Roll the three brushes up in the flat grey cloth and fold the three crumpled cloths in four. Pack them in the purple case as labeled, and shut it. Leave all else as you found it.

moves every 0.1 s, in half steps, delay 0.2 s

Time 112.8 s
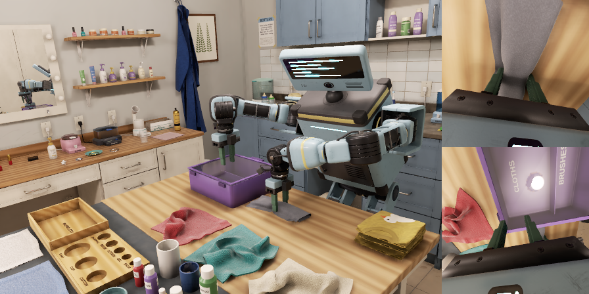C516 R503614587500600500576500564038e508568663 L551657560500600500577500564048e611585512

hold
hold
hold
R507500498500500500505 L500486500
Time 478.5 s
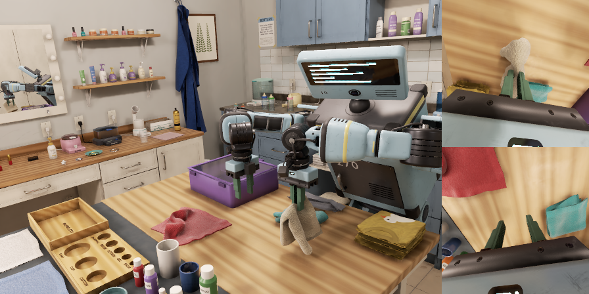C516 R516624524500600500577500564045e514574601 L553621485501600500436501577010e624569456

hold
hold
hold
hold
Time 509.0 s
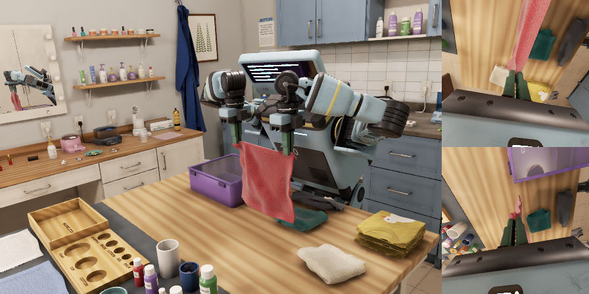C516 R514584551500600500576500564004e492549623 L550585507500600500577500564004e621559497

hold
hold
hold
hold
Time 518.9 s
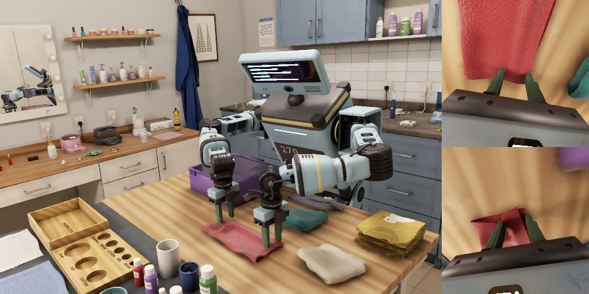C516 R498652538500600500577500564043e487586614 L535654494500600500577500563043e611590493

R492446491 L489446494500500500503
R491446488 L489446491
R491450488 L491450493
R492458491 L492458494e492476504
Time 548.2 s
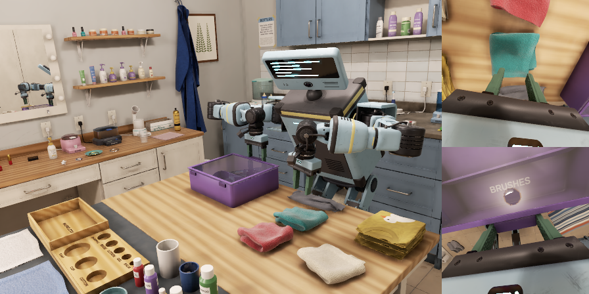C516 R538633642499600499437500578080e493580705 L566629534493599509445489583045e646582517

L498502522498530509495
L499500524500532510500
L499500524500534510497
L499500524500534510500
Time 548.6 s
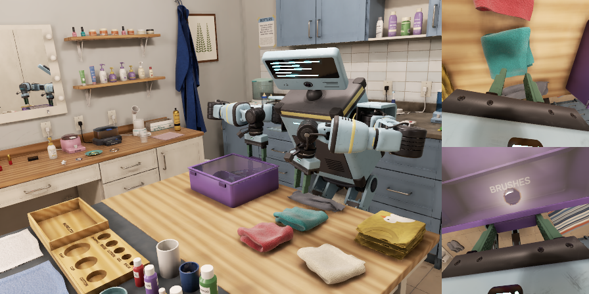C516 R538633642499600500437500578080e493580705 L566629539489599509465487593037e648584517

L499502524500532510497
L499500524500532510500
L499500524497534510497e508500499
L499500524497534510500e508498499
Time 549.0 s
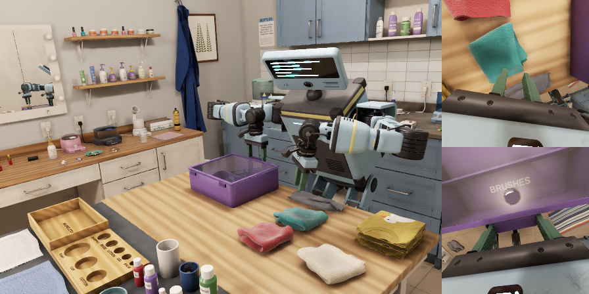C516 R538633642500600500437500578080e493580705 L566629544484598512487486598031e649585517

L499502524500532510497
L499502524500532510500
L499500524498534509497
L499500524498534509500
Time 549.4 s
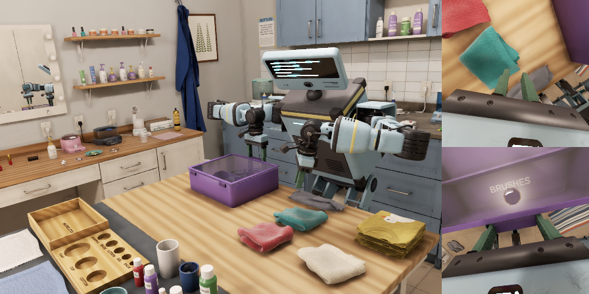C516 R538633642499600500437500578080e493580705 L566629549480597516513487598025e650585517

L499500527500534510497
L500500526500532510500
L500500523500532510497
L500500526500534510500
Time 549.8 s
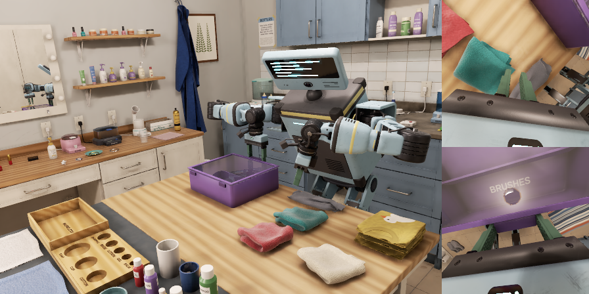C516 R538633642500600500437500578080e493580705 L566629555477595520538490592019e650587517

L500500526498534509497
L499502527498532509500e494500501
L498502529499532512497e497500500
L499504534499532512500
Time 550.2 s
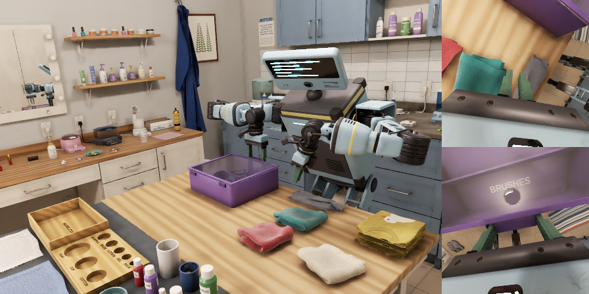C516 R538633642500600500437500578080e493580705 L566629560476594525560494580013e650589517

L498508539501530511500
L492512549509520515500
L490516558518508516497
L489518567524500518500
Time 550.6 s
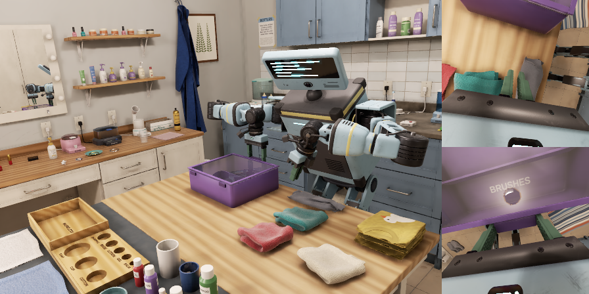C516 R538633642500600500437500578080e493580705 L565630570473590533577500563010e648591517

L485520572525500520495
L484520573524500518500e498536503
L484522576524500518500e492536507
L479522573521500516500
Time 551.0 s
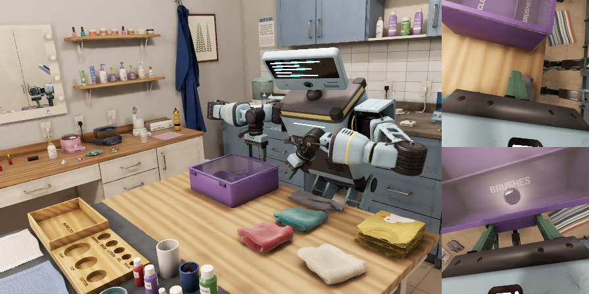C516 R538633642500600500437500578080e493580705 L563634583463581546578500563000e649597517

L474524566514500511500
L472520549508500506500
L474514533
L485508516
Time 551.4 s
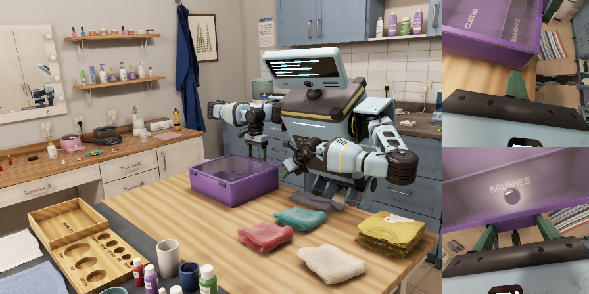C516 R538633642500600500437500578080e493580705 L558639598455570556578500563000e644605519

hold
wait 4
L499500502
L498500503
L498500503
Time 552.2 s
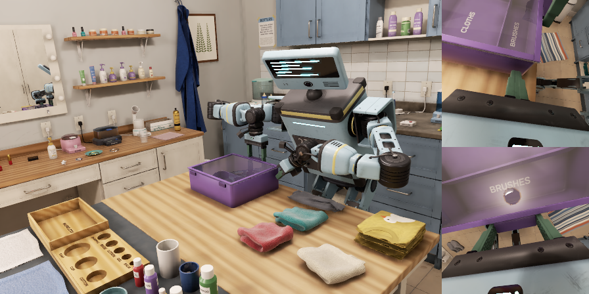C516 R538633642500600500437500578080e493580705 L556640601455569556578500563000e639608521

L496500502
L496500502
L498500503
L498500503
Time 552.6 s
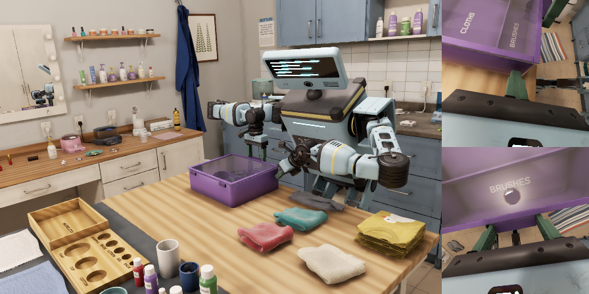C516 R538633642500600500437500578080e493580705 L555640602455570556578500563000e638608521

L498500503
L496502502
L495502504
L496500505
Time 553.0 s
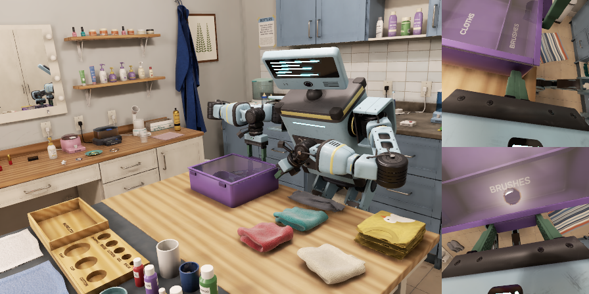C516 R538633642500600500437500578080e493580705 L554640603455570556578500563000e637608521

hold
L498500503
L498500503
L496500505
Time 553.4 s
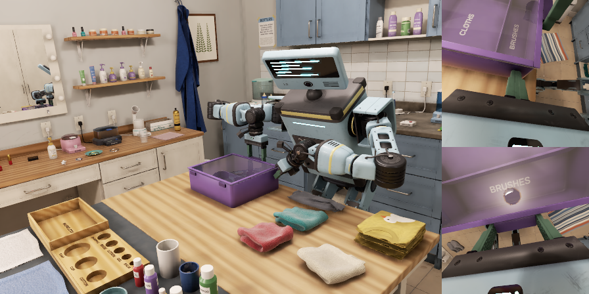C516 R538633642500600500437500577080e493580705 L554641603455570556578500563000e636609522

L495500506
L494500508
R500500500500500500500 L500500500500500500500
hold
hold
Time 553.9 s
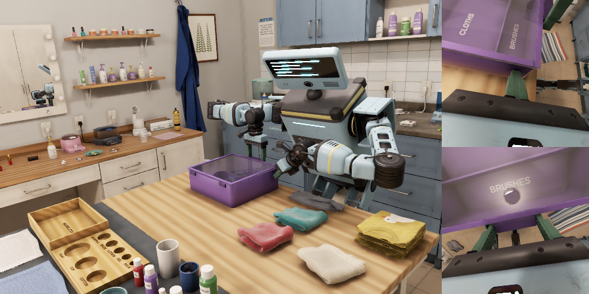C516 R538633642500600500436500577080e493580705 L553641604455570556578500563000e636609522

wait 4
L499500502
L498500503
L496500505
hold
L495500506
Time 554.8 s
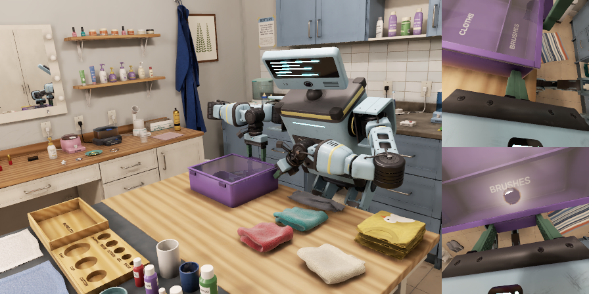C516 R538633642500600500436500577080e493580705 L553641604455570555578500563000e635609522

L494500508
L493498509
L493498512
hold
L494500511
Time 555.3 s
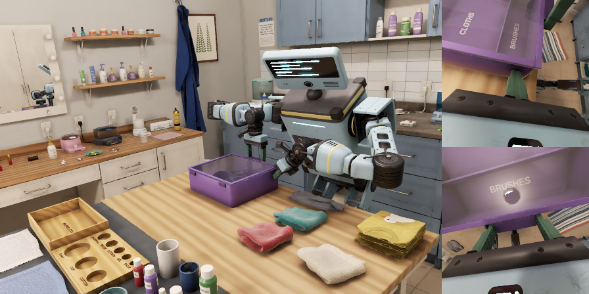C516 R538633643500600500436500577080e493580706 L553641604455571555577500563000e635608522

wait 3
R502496497
L494500511
R502494497
R504492495
R504490495 L495502509
hold
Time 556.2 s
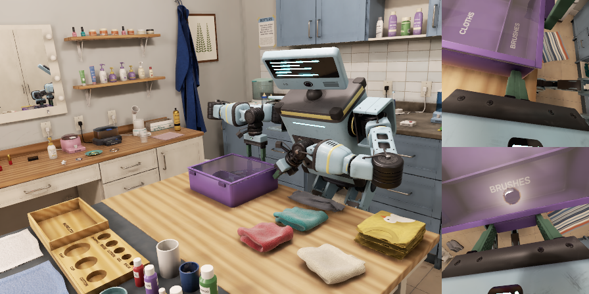C516 R537633643500600500436500577080e493580706 L553641604456571555577500563000e634609522

R504492495
R504490495 L495500509
hold
hold
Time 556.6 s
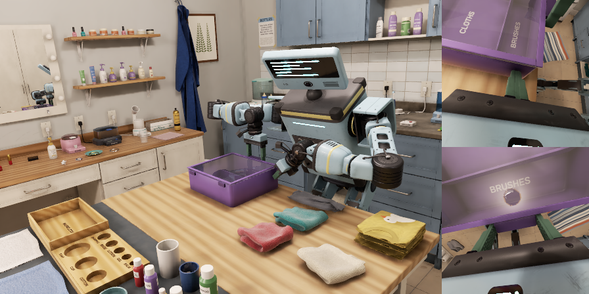C516 R537632643500600500437500578080e493580706 L553641604456571555577500563000e634609522

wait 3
R502498494 L497500508
R502502494 L498500506
R501504496 L500500503
R501504496 L502498501
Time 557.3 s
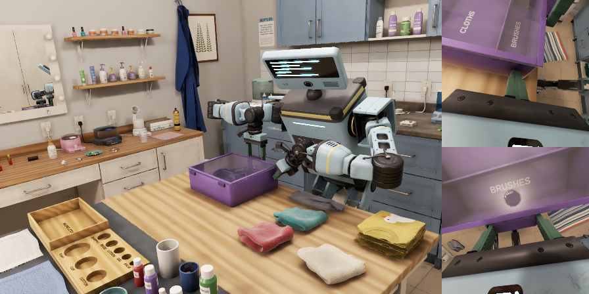C516 R538632643500600500437500578080e493580706 L553642604455571555577500563000e635609522

R501504496 L501500498
R501504496 L502500497502500501500
R500502497
hold
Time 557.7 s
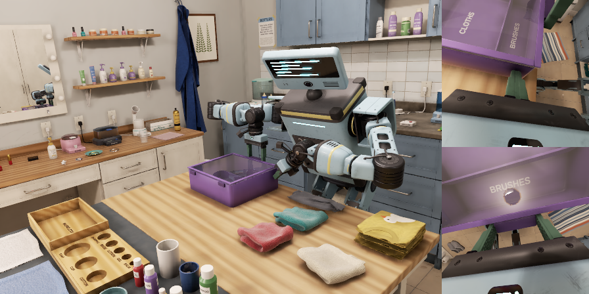C516 R538633643499600500437500578080e493580705 L553641604455570556578500563000e636609522

hold
L508498486
L518494473498500499510
L521490466500496490508
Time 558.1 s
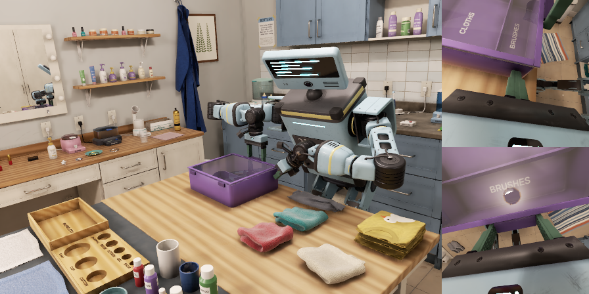C516 R538633643499600500437500578080e493581705 L554641604455570556578500563000e636609522

L519486466500490480508
L513484470502486474500
L508484473505484471510
L506484476504484468500
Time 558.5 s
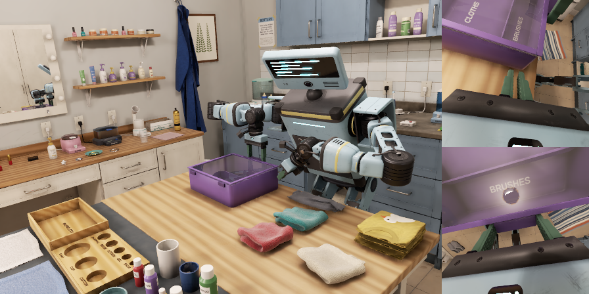C516 R538633643499600500437500578080e493581705 L558639597459574554574492567013e641606520

L507484478504484468508
L507482478504484468500
L506482476503484470507
L507482478505486471500e487472500
